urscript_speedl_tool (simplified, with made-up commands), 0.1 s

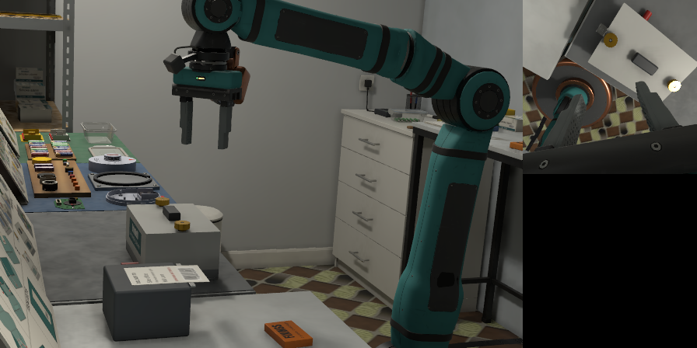R -84 223 1358, 0 100 0, -91 0 41, 60. Base. Camera 465, 1 20 98, 100 -6 0

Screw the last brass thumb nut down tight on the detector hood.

halt
